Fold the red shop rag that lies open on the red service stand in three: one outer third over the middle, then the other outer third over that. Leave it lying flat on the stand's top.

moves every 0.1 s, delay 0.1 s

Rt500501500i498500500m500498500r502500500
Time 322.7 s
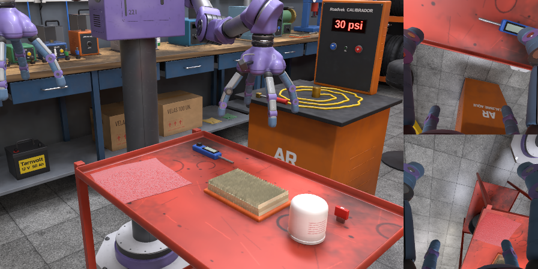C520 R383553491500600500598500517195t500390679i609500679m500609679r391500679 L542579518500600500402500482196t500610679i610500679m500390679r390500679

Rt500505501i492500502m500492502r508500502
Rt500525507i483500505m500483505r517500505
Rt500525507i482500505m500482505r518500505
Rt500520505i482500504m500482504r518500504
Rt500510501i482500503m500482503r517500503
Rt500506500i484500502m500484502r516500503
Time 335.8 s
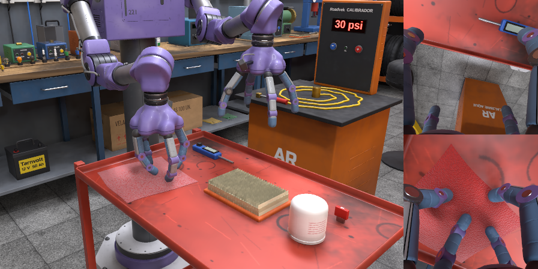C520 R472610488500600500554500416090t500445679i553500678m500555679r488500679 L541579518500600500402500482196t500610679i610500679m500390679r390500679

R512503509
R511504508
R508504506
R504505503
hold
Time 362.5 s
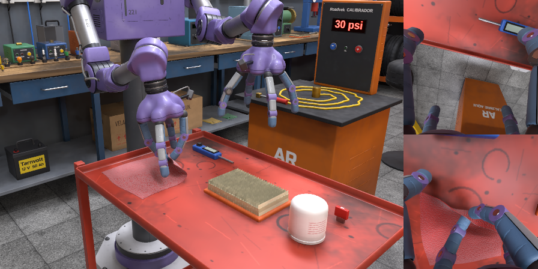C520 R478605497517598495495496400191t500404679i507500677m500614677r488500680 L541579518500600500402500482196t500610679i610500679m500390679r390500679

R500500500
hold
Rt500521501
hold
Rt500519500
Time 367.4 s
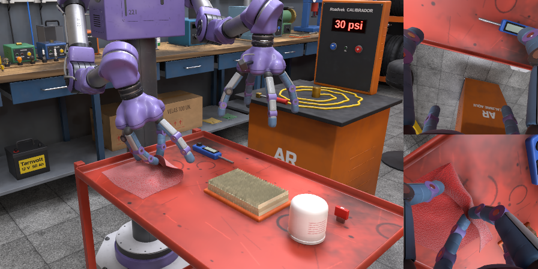C520 R469604493529595507580480443167t500428679i508500677m500614677r488500680 L542579518500600500402500482196t500610679i610500679m500390679r390500679

R497503499501513509500
R496504498501514510500
R496504497502514510500
R497503498502514509500
R496503497502514509500
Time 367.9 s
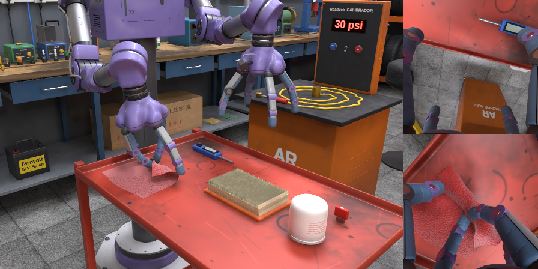C520 R467606492516599506566494426167t500428679i507500677m500614677r488500680 L541579518500600500402500482196t500610679i610500679m500390679r390500679

R496504497502513509500
R498502498502508506500
hold
hold
hold
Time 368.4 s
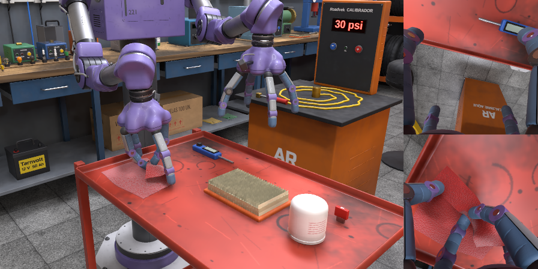C520 R465607491507600507555502416167t500428679i507500677m500614677r488500680 L541579518500600500402500482196t500610679i610500679m500390679r390500679

hold
hold
hold
hold
hold
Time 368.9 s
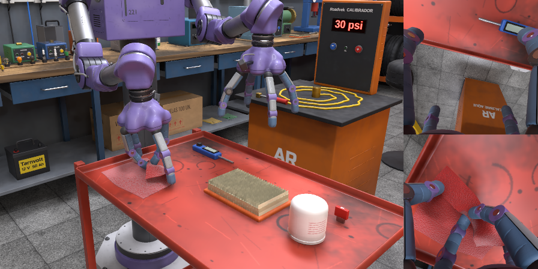C520 R465607491507600507555502416167t500428679i507500677m500614677r488500680 L542579518500600500402500482196t500610679i610500679m500390679r390500679

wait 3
Ri507500501r493500501
hold
Ri507500501r493500501
Ri507500501r493500501
Ri508500501r493500500
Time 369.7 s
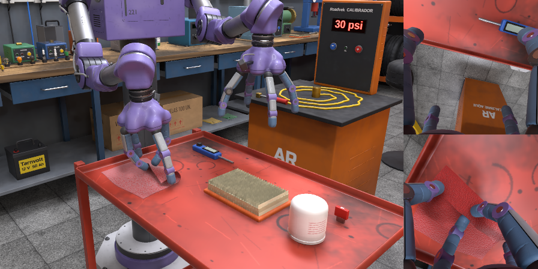C520 R465607491507600507555502416167t500428679i513500678m500614677r482500680 L542579518500600500402500482196t500610679i610500679m500390679r390500679

Ri507500501r493500500
Rr493500500
Rr493500500
Rr493500500
Rr493500499
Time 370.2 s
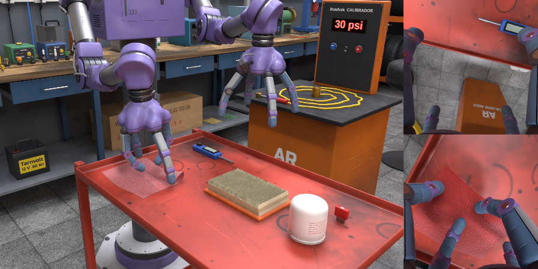C520 R465607491507600507555502416167t500428679i522500679m500614677r472500680 L542579518500600500402500482196t500610679i610500679m500390679r390500679

Rr493500499
Rr493500499
Rr493500499
R497500498r491500500
R493500494r493500500
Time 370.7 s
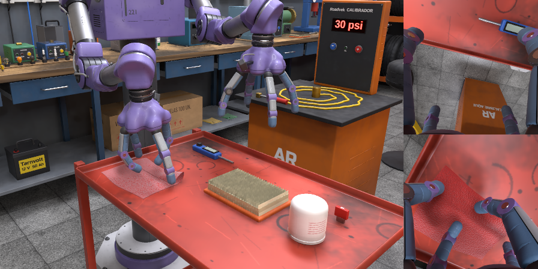C520 R465607491507600507555502416167t500428679i522500679m500614677r462500679 L542579518500600500402500482196t500610679i610500679m500390679r390500679

R490500491
R490500490
R490494491
R492483492
R492478491499499501500
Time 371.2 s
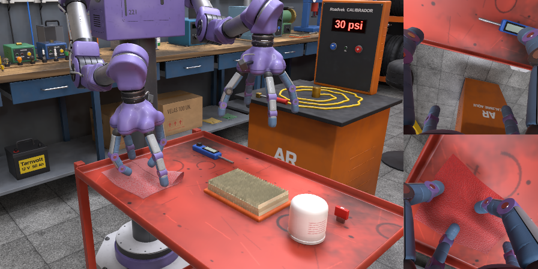C520 R461607487507600507555502416167t500428679i522500679m500614677r456500679 L542579518500600500402500482196t500610679i610500679m500390679r390500679

R491482487498496502500
R489488484497494503500
R489491482497493503500
R489493482497493503500
R489496482496493503500
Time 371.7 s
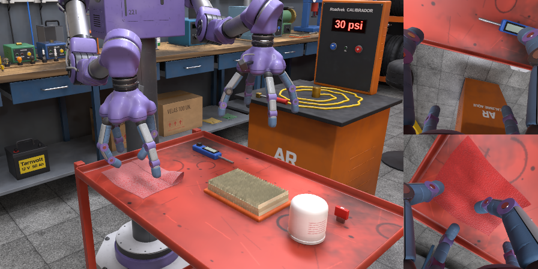C520 R455598480503600504561501421167t500428679i522500679m500614677r455500679 L542579518500600500402500482196t500610679i610500679m500390679r390500679

R491500487497494502500
hold
R499500498
R500500500
hold
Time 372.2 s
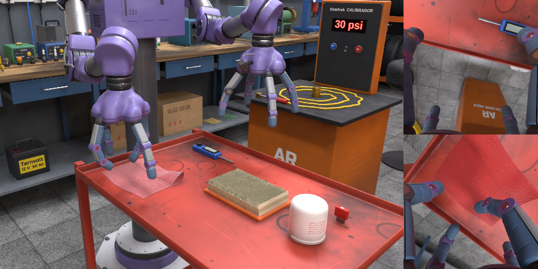C520 R452597474500600501567500426167t500428679i522500679m500614677r455500679 L542579518500600500402500482196t500610679i610500679m500390679r390500679

Rt500514500i507500500m500495501r507500501
Rt500517502m500485505
Rt500516502i507500500m500483506r507500502
Rt500516501i507500500m500483505r507500501
Rt500518499i508500500m500482504r507500501
Rt500518498i508500500m500482503r507500501
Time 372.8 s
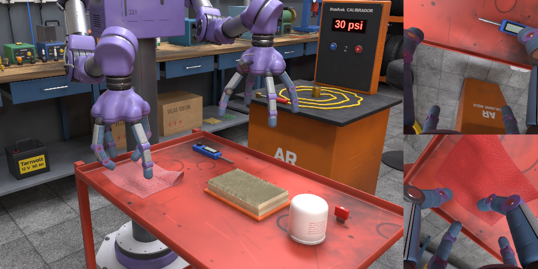C520 R451597474500600501567500426130t500447681i530500679m500597682r463500681 L542579518500600500402500482196t500610679i610500679m500390679r390500679

Rm500482502r508500499
Rm500482501r510500498
Rm500482500r511500497
Rm500482499
Rm500482499
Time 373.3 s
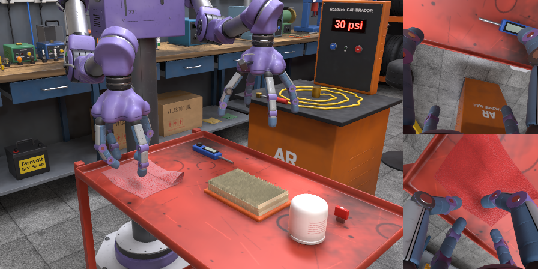C520 R452597474500600501567500426085t500465679i537500679m500570685r476500680 L542579518500600500402500482196t500610679i610500679m500390679r390500679

Rm500483498
Rm500486497
Rm500490497
R503504494500498500500m500493497
R509512483500494500500m500494497
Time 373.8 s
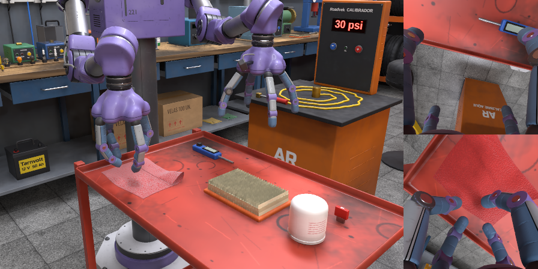C520 R452597474500600501567500426061t500465679i538500679m500546682r480500679 L542579518500600500402500482196t500610679i610500679m500390679r390500679

R512518475499491500500
R512520474499490500500
R508518480499492500500
R505515488
R502512495
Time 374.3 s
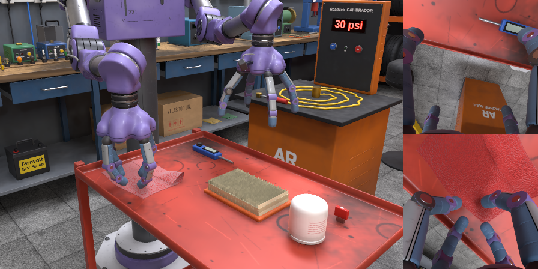C520 R456606464500600501576501435055t500465679i538500679m500541679r480500679 L542579518500600500402500482196t500610679i610500679m500390679r390500679

R501510499
R500507500
R500505500
R500503500
R500503500500499500500
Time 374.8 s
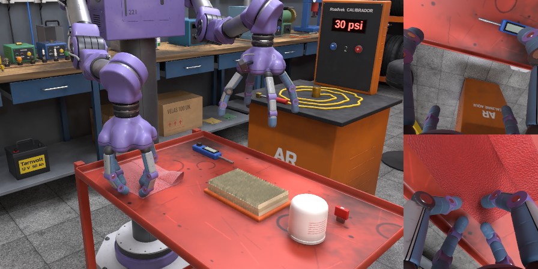C520 R457610462500600500577500436055t500465679i537500679m500540679r480500679 L542579518500600500402500482196t500610679i610500679m500390679r390500679

hold
hold
Rm500493501
Rt500512500
Rt500511501m501493501
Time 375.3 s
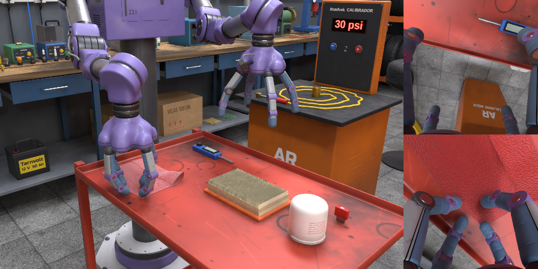C520 R457610462500600500577500437052t500466679i537500678m500537679r480500679 L542579518500600500402500482196t500610679i610500679m500390679r390500679

Rt500509500m501493501
Rt500505499m501493500
Rt500502498m500493500
Rt500499499m500493500
Rm500493500
